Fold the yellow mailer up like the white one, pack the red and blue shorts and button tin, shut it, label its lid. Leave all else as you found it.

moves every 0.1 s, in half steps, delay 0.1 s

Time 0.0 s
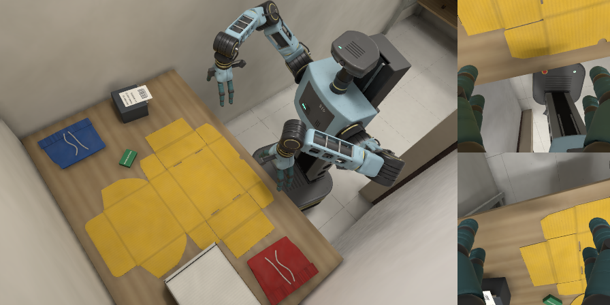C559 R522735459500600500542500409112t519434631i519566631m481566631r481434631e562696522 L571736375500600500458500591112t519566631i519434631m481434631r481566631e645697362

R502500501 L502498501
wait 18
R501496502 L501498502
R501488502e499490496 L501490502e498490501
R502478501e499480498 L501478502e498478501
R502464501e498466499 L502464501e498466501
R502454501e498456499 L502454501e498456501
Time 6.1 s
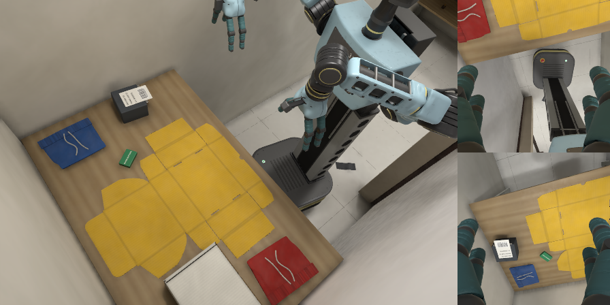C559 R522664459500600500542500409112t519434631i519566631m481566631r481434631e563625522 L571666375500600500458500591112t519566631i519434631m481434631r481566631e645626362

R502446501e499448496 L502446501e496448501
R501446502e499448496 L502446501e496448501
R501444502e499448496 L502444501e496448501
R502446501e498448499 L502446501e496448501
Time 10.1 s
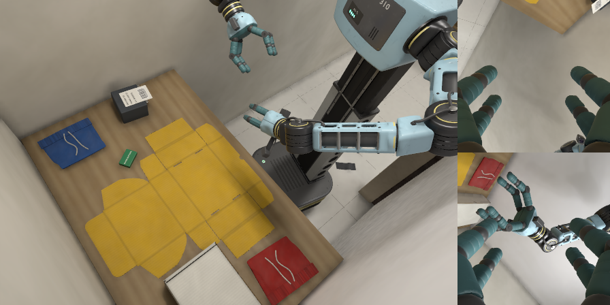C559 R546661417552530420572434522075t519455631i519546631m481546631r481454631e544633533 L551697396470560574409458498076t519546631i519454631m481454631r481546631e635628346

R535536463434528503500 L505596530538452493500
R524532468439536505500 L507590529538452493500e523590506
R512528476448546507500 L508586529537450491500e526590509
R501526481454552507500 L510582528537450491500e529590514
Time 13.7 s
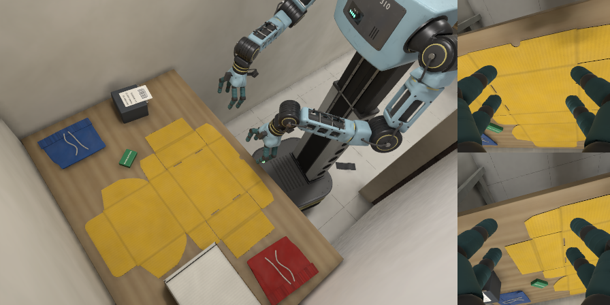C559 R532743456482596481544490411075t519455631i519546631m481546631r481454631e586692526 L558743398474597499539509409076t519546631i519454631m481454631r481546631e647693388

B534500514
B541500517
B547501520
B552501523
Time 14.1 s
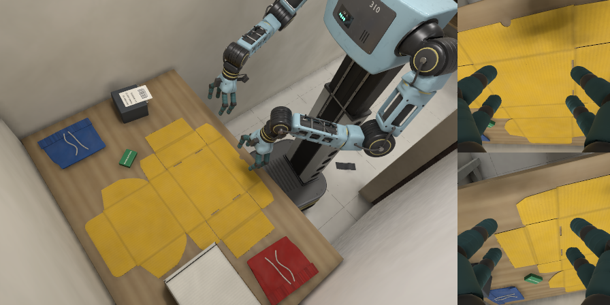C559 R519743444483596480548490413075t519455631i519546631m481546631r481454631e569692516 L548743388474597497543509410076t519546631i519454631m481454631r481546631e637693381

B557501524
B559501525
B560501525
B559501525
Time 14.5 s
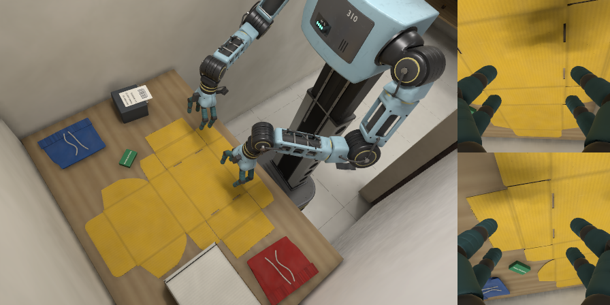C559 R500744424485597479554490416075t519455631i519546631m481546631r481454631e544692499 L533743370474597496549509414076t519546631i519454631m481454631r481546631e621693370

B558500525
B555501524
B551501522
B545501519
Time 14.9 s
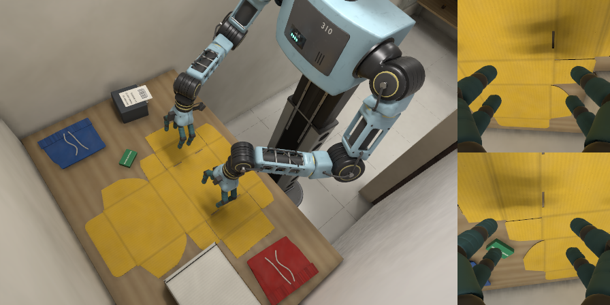C559 R482744403486597478560490420075t519455631i519546631m481546631r481454631e522692482 L519743352475597494555509417076t519546631i519454631m481454631r481546631e608693358

B539500516
B531500513
B523500510
B514500507
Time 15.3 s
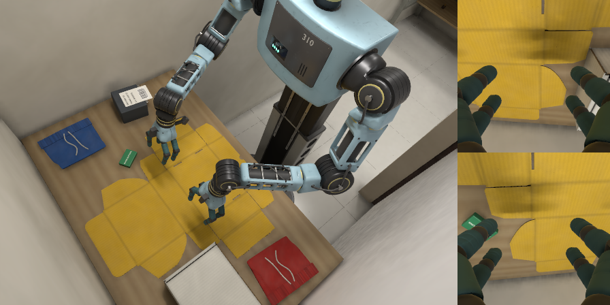C559 R472744389487597477563490423075t519455631i519546631m481546631r481454631e510692471 L510744339475597493559509420076t519546631i519454631m481454631r481546631e601693351

hold
hold
hold
hold
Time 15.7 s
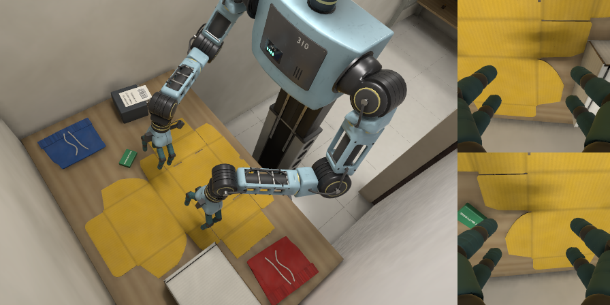C559 R471743387487597477564490424075t519455631i519546631m481546631r481454631e508692470 L510743338475597493560509420076t519546631i519454631m481454631r481546631e600693350

hold
R497504497 L497506497
R486524487 L486524487
R475546478 L475546478
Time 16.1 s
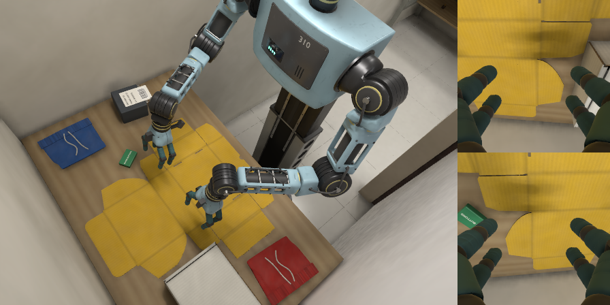C559 R470744387487597477564490424075t519455631i519546631m481546631r481454631e508692469 L509744337475597493560509420076t519546631i519454631m481454631r481546631e599693350

R464564469 L464564469
R458570464 L460570464
R458572462 L460572464
R458572464 L460572464
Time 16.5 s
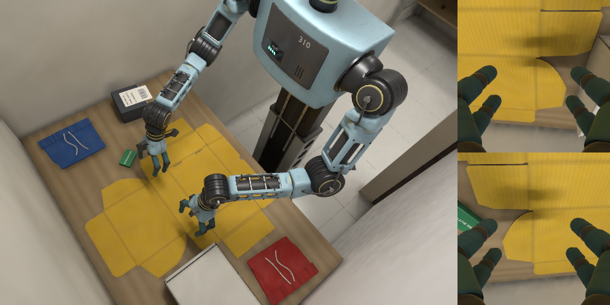C559 R464755381488597477564490424075t519455631i519546631m481546631r481454631e505691460 L503755332476597493560509420076t519546631i519454631m481454631r481546631e590691349

R458572464 L460572464
R461566468501500502500 L461568468500498500500
R472546477 L474548476
hold
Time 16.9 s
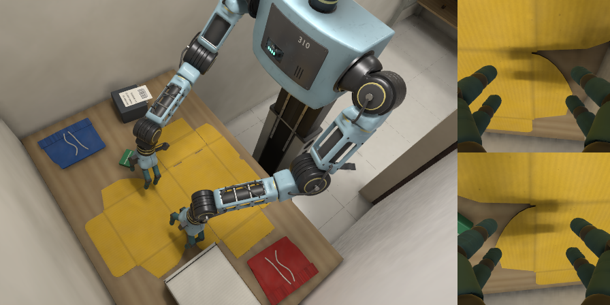C559 R457767375488597478564490424075t519455631i519546631m481546631r481454631e502687448 L496767326476597493560509421076t519546631i519454631m481454631r481546631e578686349

hold
hold
hold
hold
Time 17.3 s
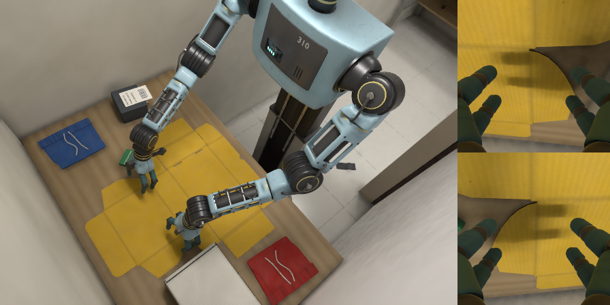C559 R456769374487597478564491424075t519455631i519546631m481546631r481454631e502687447 L495769325476597493560509421076t519546631i519454631m481454631r481546631e577686349

hold
R502516499 L500516500
R502530501 L502530501
R505538503 L503536503
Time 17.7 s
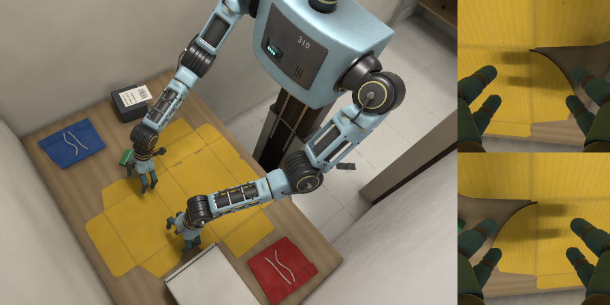C559 R455770374487597478564491424075t519455631i519546631m481546631r481454631e502687445 L495770325476597493560509421076t519546631i519454631m481454631r481546631e575685349

R503532503 L505532503
R508520506 L508520506
R514508511 L514508511
R523504520 L524504518
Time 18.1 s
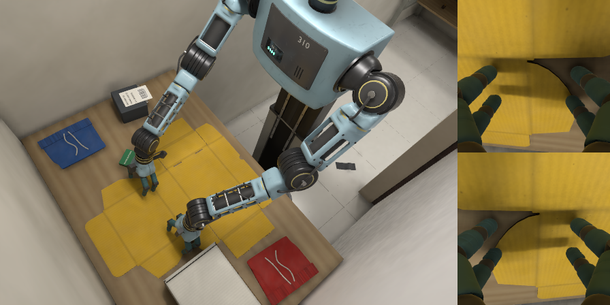C559 R456775374487597478564491424076t518454631i519546631m481546631r481454631e502686443 L495775325476597493560509421076t518546631i519454631m481454631r481546631e573684350

R533504526 L535504525
R539504532 L540502530
R544504535t501500500 L546502535
R544504535 L543502533
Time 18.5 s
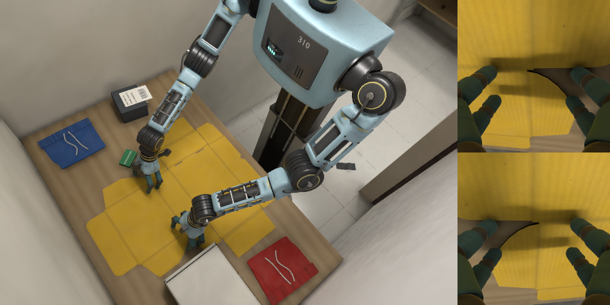C559 R461775378486597478564492424076t518454631i519546631m481546631r481454631e505690451 L500775329476597492560508421076t518546631i519454631m481454631r481546631e582689351

R539502532 L540502530
R528492523 L527492521
R518482518t501503498i500497498m500497498r500503498 L520482513t501497498i500503498m500503498r500497498
R519478522500500494500t500505500i500493500m500493500r500507500 L525478514504500499500t500495500i500507500m500507500r500493500
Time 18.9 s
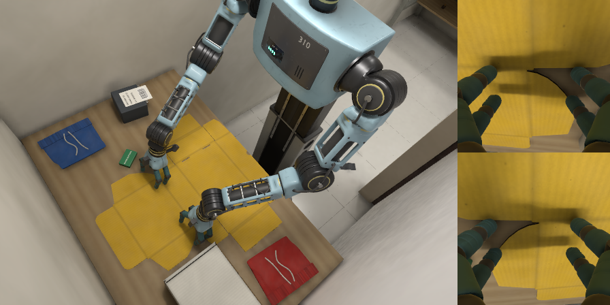C559 R467774383487597478564491424075t519455631i519545631m481545631r481455631e508692458 L506774334476597492560509421075t519545631i519454631m481454631r481545631e589692352

R525482536502500491500t500511500i500483499m500483499r500517499 L541482517507500496500t500489500i500516500m500516500r500484499
R532490547503500489500t500517498i500474496m500474496r500526496 L552490522508500493500t500483498i500526497m500526497r500474496
R536496550505500488500t500499497i500500494m500500494r500500494 L557496523510500493500t500498491i500502491m500502491r500499491
R537500549505500488500t500497490i500506490m500506490r500494490 L557500525510502493500t500503490i500494490m500494490r500506490
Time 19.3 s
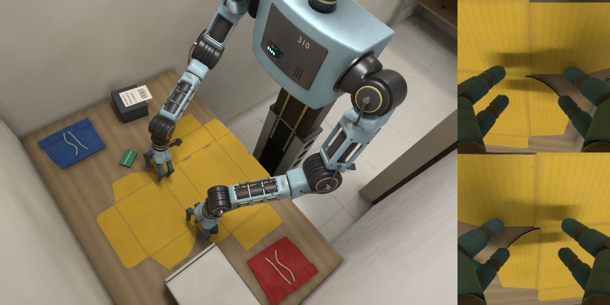C559 R471772389491597479563489423044t519468630i519528629m481528629r481472629e510693465 L512772336478598496561510421045t519532629i519472630m481472630r481528629e597693352

R533502549505498488500t500494490i500511491m500511491r500489491 L554502522510502493500t500506491i500489491m500489491r500510491
R519504542504498486500t500501491i500503492m500503492r500497492 L546504507511502495500t500498493i500498493m500498493r500502493
R501506537502498485500t500505493i500497493m500497493r500503493 L537506491513500496500t500494494i500504494m500504494r500496494
R486508531499500484500t500507494i500494494m500494494r500506494 L530508481516500497500t500493494i500506494m500506494r500494494
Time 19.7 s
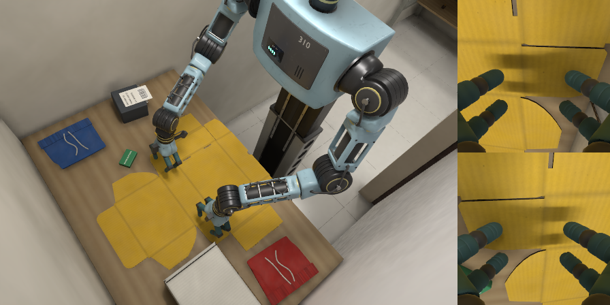C559 R475772396498598482563487424057t519463619i519536619m481536619r481464619e510693470 L521772339482598502560513421055t519535618i519464619m481464619r481535619e603693352

R482510530499500484500t500507494i500493494m500493494r500507494 L526510476518500497500t500494495i500506494m500506494r500494494
R482510530499500484500t500506495i500494495m500494495r500506495 L524510476518502497500t500495496i500505495m500505495r500495495
R482508530497498484500t500504496i500495496m500495496r500505496 L524508476516502499500t500496497i500504496m500504496r500496496
R482508530497498484500t500503497i500497497m500497497r500503497 L526508476516500499500t500497497i500503497m500503497r500497497
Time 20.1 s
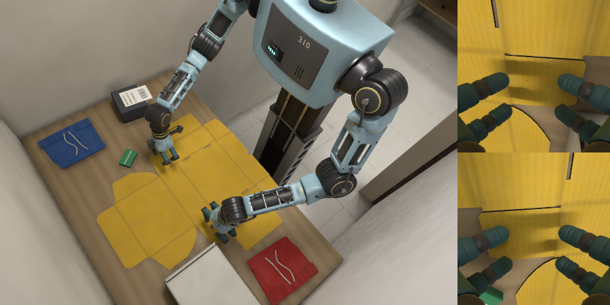C559 R472774402508598481562480424041t519472612i519529613m481529613r481471613e507692471 L525774336483598512560520423040t519528612i519471613m481471613r481528612e603692348

R484508530497500484500t500503497i500497497m500497497r500503497 L526508476516500499500i500503497m500503497r500497497
R483506526496500487500t500503499i500497498m500497498r500503498 L522508477515500502500t500497498r500497498
R481504522492500488500t500504499i500497498m500497498r500503498 L519506478512500505500t500496499i500503498m500503498r500496499
R481504522489500491500t500505500i500496499m500496499r500504499 L517504478510500507500i500504499m500504499r500496499
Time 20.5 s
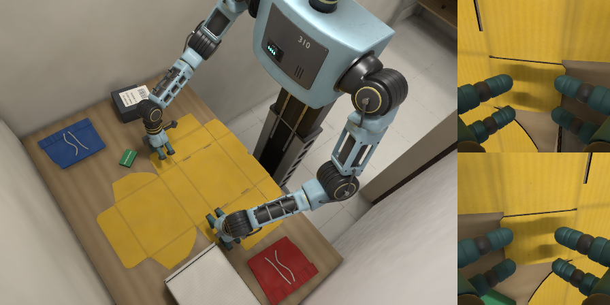C559 R470775406517596479560473425034t519476609i519525610m481525610r481475610e505690471 L529775332483596521560527425034t519525610i519474610m481474610r481525609e604691346

R483504520489500491500i500496499m500496499r500504499 L517504478511500509500t500496499i500504499m500504499r500495499
R490504515t500501499i500498499m500498499r500502499 L513502486t500497500i500505500m500505500r500496500
Rt500504498i500494497m500494497r500506497 Lt500497498i500503498m500503498r500496498
R501500502498500501500t500502499i500498499m500498499r500502499 Lt500500501i500501500m500501500r500499500
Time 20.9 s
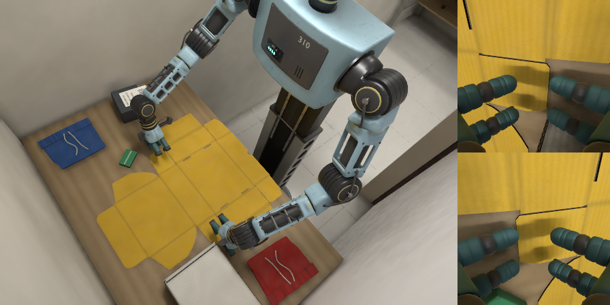C559 R467776409522594474558466426026t519480609i519522609m481522609r481478609e503690472 L531776328479594527559534427025t519520609i519479609m481479609r481520609e605691344

Rt500504499i500495498m500495498r500505498 Lt500500501i500501500m500501500
Rt500499501i500500502m500500502r500500502 Lt500500501
hold
hold
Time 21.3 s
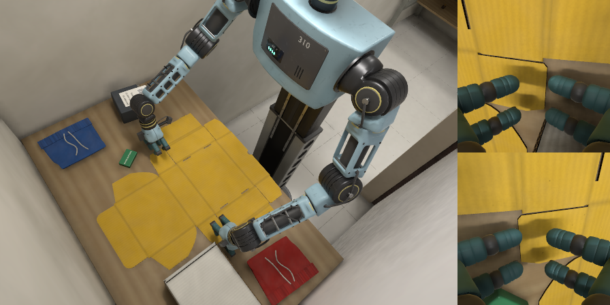C559 R467776409522594473559466427023t519481609i519519609m481519609r481481609e503690472 L531776328479594527559534427023t519520609i519480609m481480609r481519609e605691345

hold
R503498503 L503498503
hold
hold
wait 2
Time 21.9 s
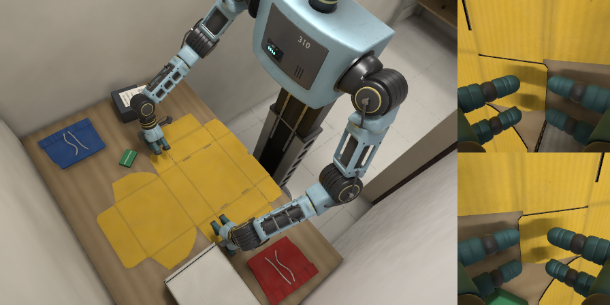C559 R467776409521594473559466427023t519481609i519519609m481519609r481481609e504690473 L531776329479594527559534427023t519520609i519480609m481480609r481520609e605691345

R502508499 L500508500
R502516499 L498516501
R503524497 L496524501
R503524497 L497524503
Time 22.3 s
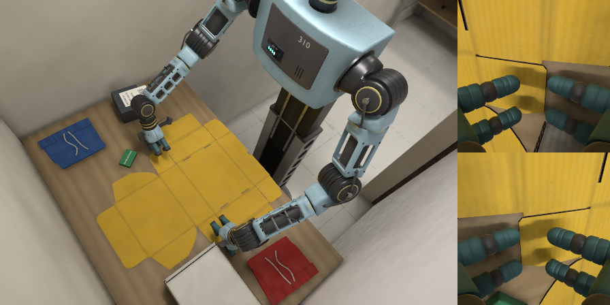C559 R467779409522594473559466427023t519481609i519519609m481519609r481481609e503690471 L531779329479594527559534427023t519520609i519480609m481480609r481520609e603691345

R505516494 L495516506
R507508494 L494508508
R510500491 L493502510
R510498491 L493498512
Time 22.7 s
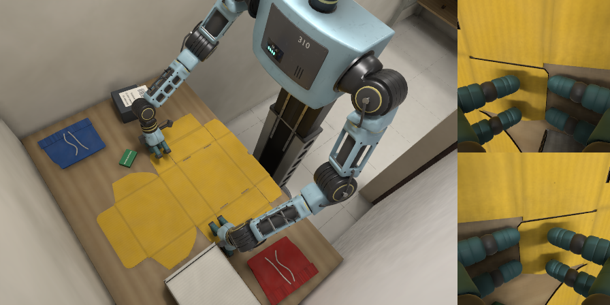C559 R468781408522594473559466427023t519481609i519519609m481519609r481481609e504690469 L530781330479594527559534427023t519520609i519480609m481480609r481520609e601691345

R510490491 L495490510
R508480493 L496480509
R510468491 L495468510
R512458490r500502499 L493458512
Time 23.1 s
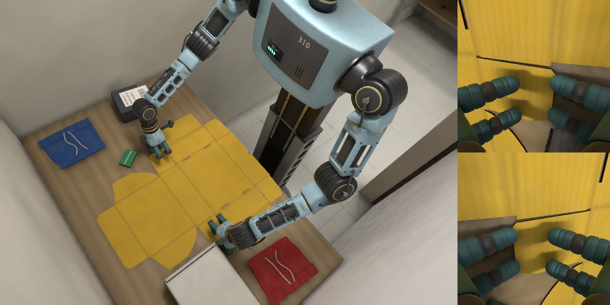C559 R469778407521594474559466426025t519478610i519519609m481519609r481478610e504690470 L529778330479594526559534426025t519522610i519480609m481480609r481522610e602691345

R514450485t500503499 L489450518r500497499
R519446480r500504498e510504512 L484446523i500501500m500501500r500498499
R525444472t500504499 L476444532t500496497i500503498m500503498r500495497
R530446462t500505499r500505498 L470446540t500495497i500504498m500504498r500494497
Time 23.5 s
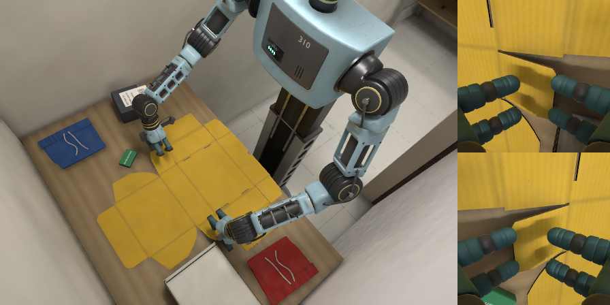C559 R470769405521594474559467426025t519478610i519519609m481519609r481478610e505690474 L528769333479594526559533426025t519522610i519481609m481481609r481522609e606691345

R540450453t499505499r500505498 L464450548i500504498m500504498e491506517
R546458445t500502499i500498499m500498499r500503499 L456458557t500497500r500496499
R552468437t500502499i500496497m500496497r500504498 L450468565t500498500r500497499
R555480432497500497500t500500501i500497498m500497498r500501500 L446480570503500503500r500497500
